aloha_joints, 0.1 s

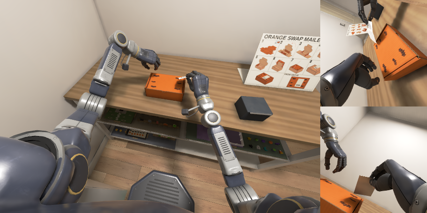R joints 35 19 -59 98 96 3 -75, 596 -31 163, 84 42 -33, 33 7 94, 0, tips 15 42 123, 20 53 125, 3 50 125, -12 46 121, -28 49 109. L joints 25 67 -34 55 69 -80 -83, 684 185 131, 47 -1 -88, -10 99 -7, 26, tips 15 -26 124, 21 -67 125, 4 -67 125, -13 -68 121, -28 -70 109. Torso joints 486. Base. Head 12 53. Camera 106 15 539, 59 12 -80, 20 -98 0
[0.440, 1.177, -0.589, 0.965, 1.211, -1.396, -1.453, 0.27, 0.015, -0.026, 0.124, 0.021, -0.067, 0.125, 0.004, -0.067, 0.125, -0.013, -0.068, 0.121, -0.028, -0.070, 0.109, 0.617, 0.324, -1.023, 1.708, 1.667, 0.053, -1.312, 0.00, 0.015, 0.042, 0.123, 0.020, 0.053, 0.125, 0.003, 0.050, 0.125, -0.012, 0.046, 0.121, -0.028, 0.049, 0.109, 0.486, 0.000, 0.000, 0.000, 0.202, 0.921]

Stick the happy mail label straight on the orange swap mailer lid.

[0.440, 1.178, -0.589, 0.965, 1.212, -1.396, -1.453, 0.27, 0.014, -0.026, 0.124, 0.021, -0.068, 0.125, 0.004, -0.068, 0.125, -0.013, -0.068, 0.121, -0.028, -0.070, 0.109, 0.408, 0.457, -1.055, 1.618, 1.777, 0.295, -1.367, 0.00, 0.015, 0.049, 0.121, 0.021, 0.049, 0.123, 0.004, 0.048, 0.124, -0.012, 0.046, 0.121, -0.028, 0.049, 0.109, 0.486, 0.000, 0.000, 0.000, 0.203, 0.921]
